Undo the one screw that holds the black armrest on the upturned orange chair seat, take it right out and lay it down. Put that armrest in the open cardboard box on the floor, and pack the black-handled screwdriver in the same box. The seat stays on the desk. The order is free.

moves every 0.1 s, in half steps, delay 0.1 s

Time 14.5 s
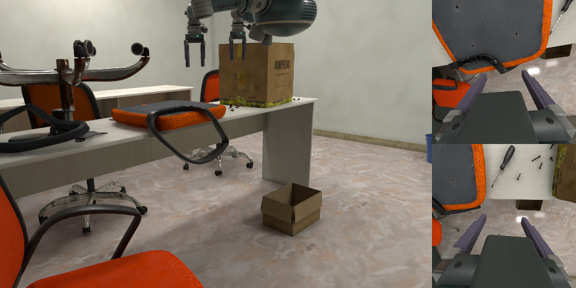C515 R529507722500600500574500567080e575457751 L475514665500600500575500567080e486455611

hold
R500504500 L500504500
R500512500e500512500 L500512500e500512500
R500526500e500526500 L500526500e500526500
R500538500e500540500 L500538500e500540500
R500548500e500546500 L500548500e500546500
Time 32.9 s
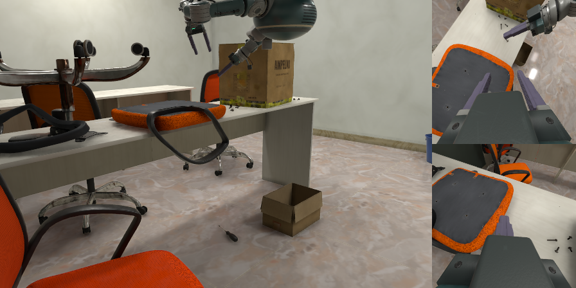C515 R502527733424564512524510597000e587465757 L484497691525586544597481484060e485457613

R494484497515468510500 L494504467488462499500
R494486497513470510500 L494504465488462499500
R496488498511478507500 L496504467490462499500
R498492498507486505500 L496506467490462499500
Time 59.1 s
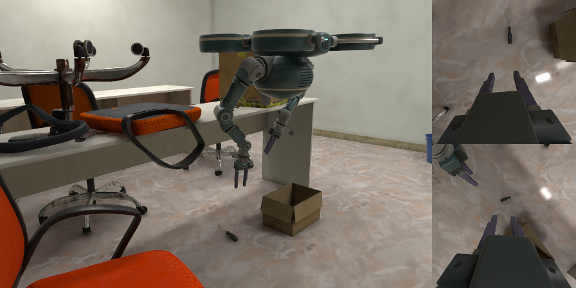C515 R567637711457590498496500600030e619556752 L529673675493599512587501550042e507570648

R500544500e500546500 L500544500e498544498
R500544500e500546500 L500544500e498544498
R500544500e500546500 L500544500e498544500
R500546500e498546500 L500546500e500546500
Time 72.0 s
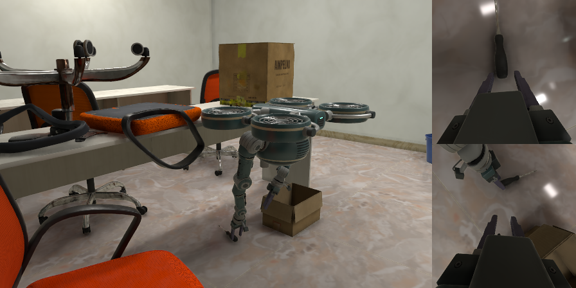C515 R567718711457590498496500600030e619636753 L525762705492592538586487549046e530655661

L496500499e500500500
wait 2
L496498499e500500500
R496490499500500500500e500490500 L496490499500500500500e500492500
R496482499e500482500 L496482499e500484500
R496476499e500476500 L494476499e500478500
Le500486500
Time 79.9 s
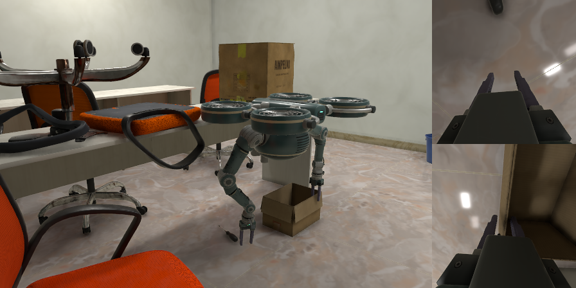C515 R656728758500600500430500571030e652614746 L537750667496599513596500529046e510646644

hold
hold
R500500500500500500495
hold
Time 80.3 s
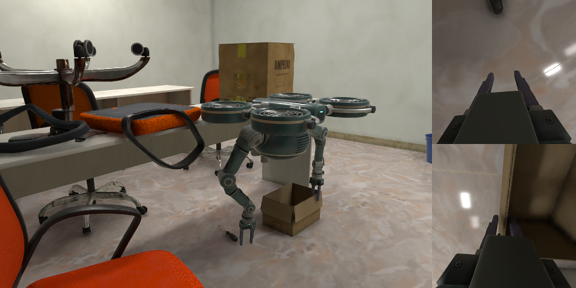C515 R656728758500600500430500571021e652614746 L537750667496599513596500529046e510646644

R500500500500500500495
hold
R500500500500500500495
hold
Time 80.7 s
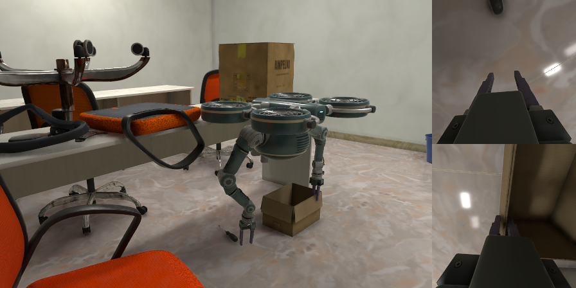C515 R656728758500600500430500571012e652614746 L537750667496599513596500529046e510646644

R500500500500500500497
hold
hold
R500500500500500500497
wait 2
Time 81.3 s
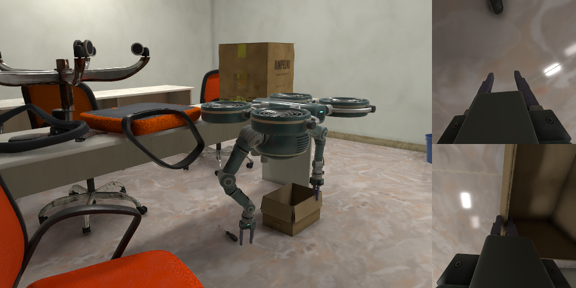C515 R656728758501600500430500571011e652614746 L537750667496599513596500529046e510646644

R498500500
R494500502
R490500504
R486500506500502502500
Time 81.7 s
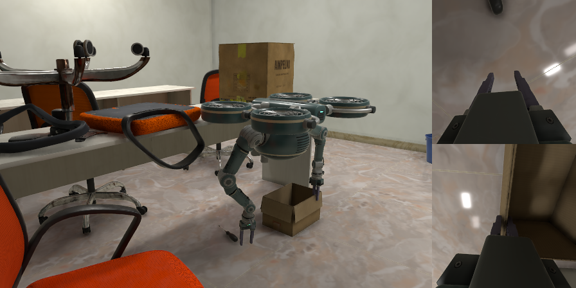C515 R656728758501600500430501571011e651614746 L537750667496599513596500529046e510646644

R484500505
R484500505500504502500
R482500505
R482500505502504500500
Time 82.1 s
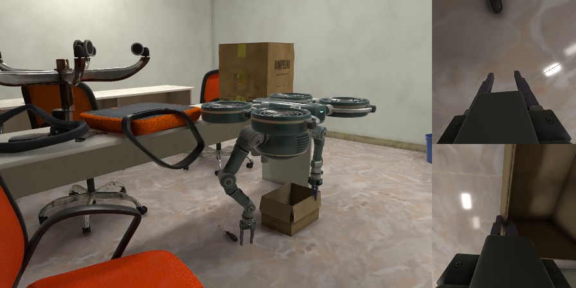C515 R654728759500600499431501572011e650614747 L537750667496599513596500529046e510646644

R482500505
R482500505502504502500
R484500505
R484500505500504502500
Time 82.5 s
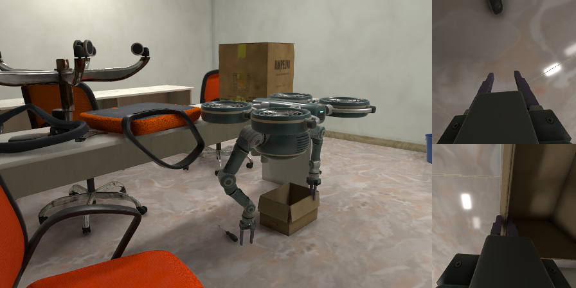C515 R651728760501600500432501573011e649613749 L537750667496599513596500529046e510646644

R482500505
hold
hold
hold
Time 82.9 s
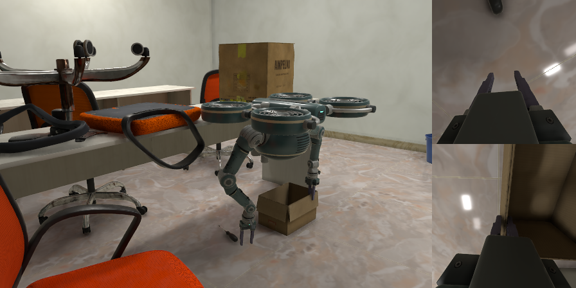C515 R649728760500600499433501574011e648613749 L537750667496599513596500529046e510646644

hold
R474500501502506500500
R452500504502510500500
R434500508502512502500e463496531
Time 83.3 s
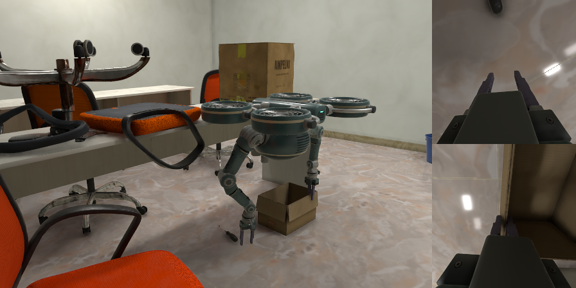C515 R646728760500600500435500576011e644613752 L538750667496599513596500529046e510646644

R438500508500510500500e482500511
R436502506502512502500e494504502
R434500510502512502500e496508500
R428500512502514502500
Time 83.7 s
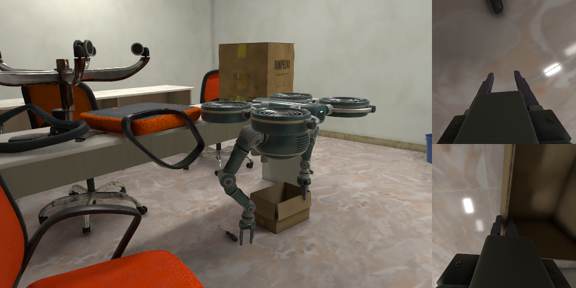C515 R634728762501600500440500580011e641613754 L537750667496599513596500529046e510646644

R418500511500514502500
R410500511502514504500
R408500513500516504500
R414498511500514502500
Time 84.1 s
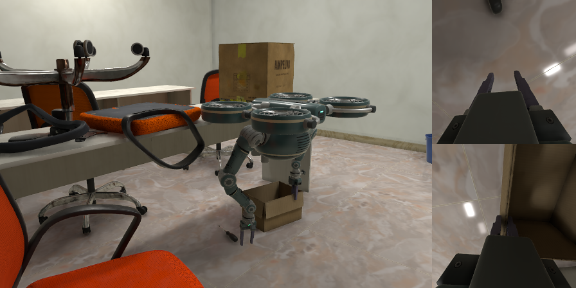C515 R619728763502600500449501586012e636616755 L537750667496599513596500529046e510646644

R416498509500514504500
R418500509500514502500
R416500511500514502500
R418498509500512502500
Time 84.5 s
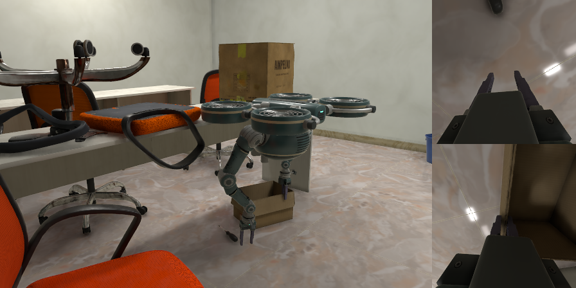C515 R603728765501600499458501591012e628619757 L537750667496599513596500529046e510646644

R418498509502514502500
R416498511502514502500
R420500509500514502500
R420500511500512502500
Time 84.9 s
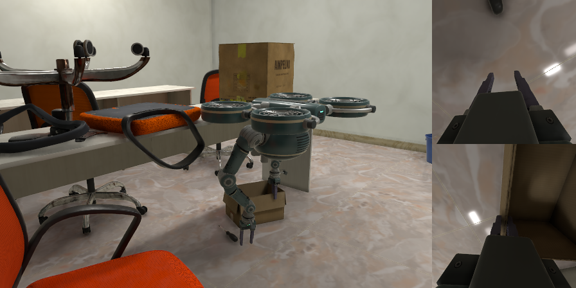C515 R587728766501600500467501594011e618623757 L537750667496599513596500529046e510646644

R420498509500512502500
R418498511502512504500
R432498510502510502500
R448500508502508502500
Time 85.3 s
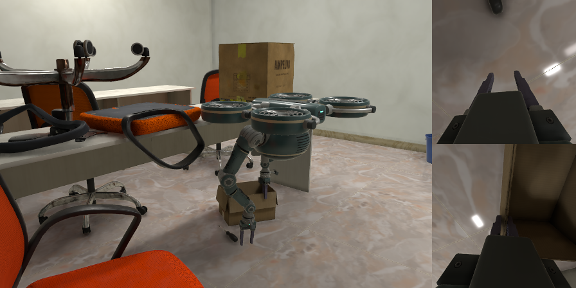C515 R573728768501600499475501597012e606626755 L537750667496599513596500529046e510646644

R470500505
hold
hold
hold
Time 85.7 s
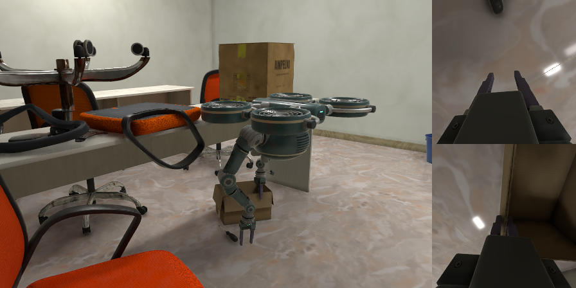C515 R569728768501600500477501597011e603627754 L537750667496599513596500529046e510646644

hold
hold
hold
R500500504
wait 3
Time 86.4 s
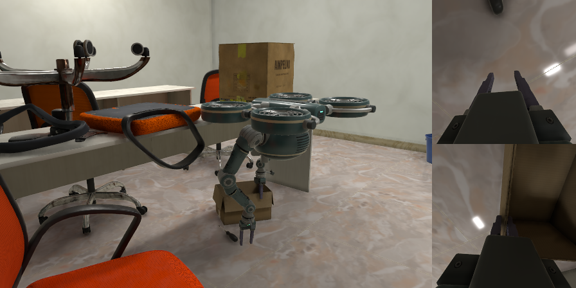C515 R569728768501600500477501597011e603627754 L537750667496599513596500529046e510646644

R478498497
R456498493
R436498488
R430500488
R430500486
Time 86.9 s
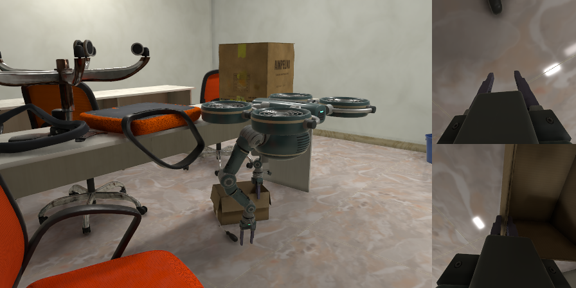C515 R561728766501600499477501597011e595629750 L537750667496599513596500529046e510646644

R436500486
R460500485
R485500481
R507500482
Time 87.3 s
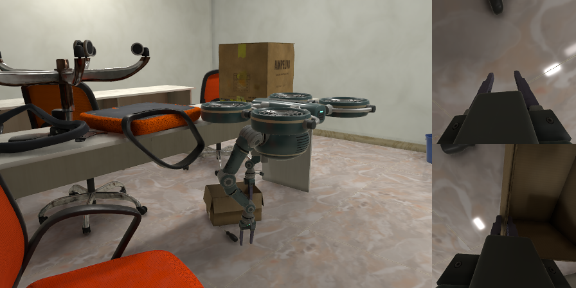C515 R551728763501600499477501597011e588630745 L536750667496599513596500529046e510646644

R515500480e525486527
R517500481
R515500478
R515498480
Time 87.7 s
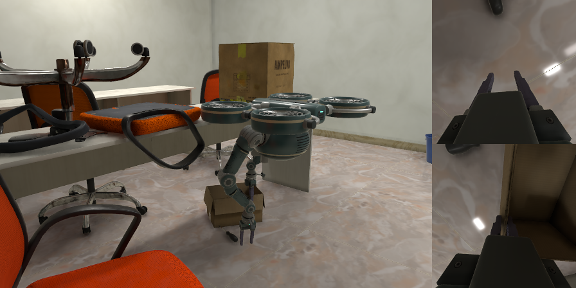C515 R554728758501600500477500597011e592628749 L537750667496599513596500529046e510646644

R517498479
R517498479
R519500479
R517500479
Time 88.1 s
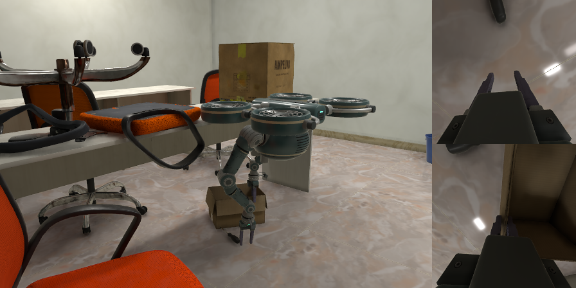C515 R557728754501600500477500597011e596627751 L537750667496599513596500529046e510646644

R517498479
R515498478
R515498480
R508500488
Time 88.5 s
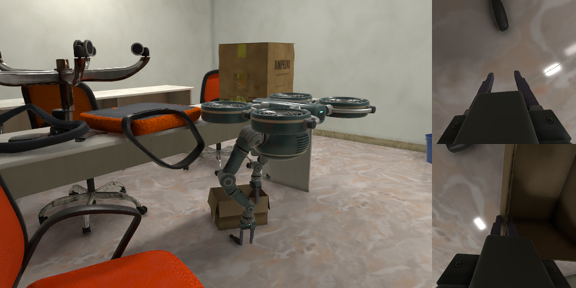C515 R561728749501600500477500597011e598627753 L537750667496599513596500529046e510646644

hold
hold
R498498502
hold
hold
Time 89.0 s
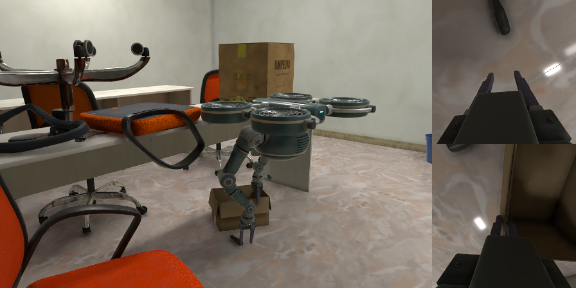C515 R562728748501600500477501597011e599627753 L537750667496599513596500529046e510646644

R487500516502494502500
R475500529502486502500
R463498539502478502500
R455498541502476502500
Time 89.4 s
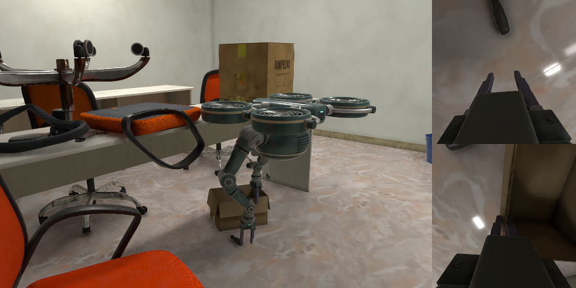C515 R559728752501600500469501595011e596627751 L537750667496599513596500529046e510646644

R449500540502474502500
R449500536502476504500
R453500531502478504500
R461500523502482502500
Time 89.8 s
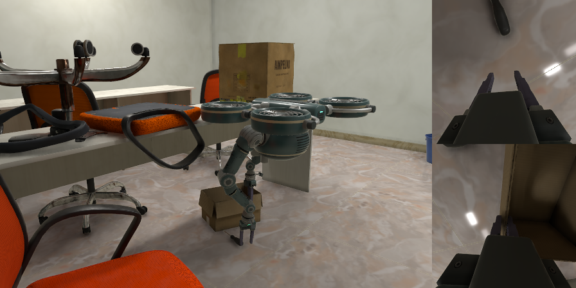C515 R549728759501600499455501589011e587630745 L537750667496599513596500529046e510646644

R480500507
R500500490502496502500
R515500482
R519500481
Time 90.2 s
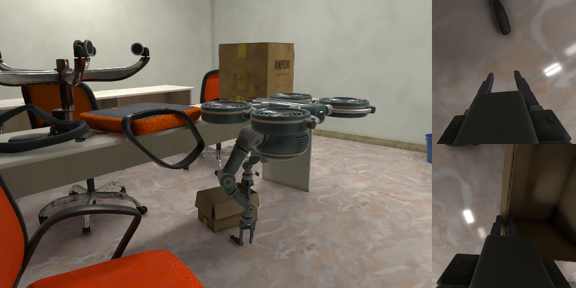C515 R548728758501600500451501587011e586630745 L537750667496599513596500529046e510646644

R517500481e519486523
R515500478
R515500476500500502500
R515500476500502502500
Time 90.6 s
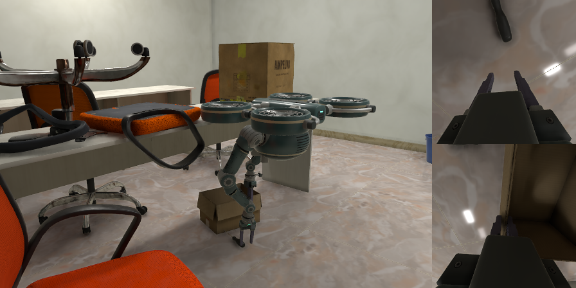C515 R552728753501600500451500587011e589628748 L537750667496599513596500529046e510646644

R515498478
R517498479
R517498477
R515498476
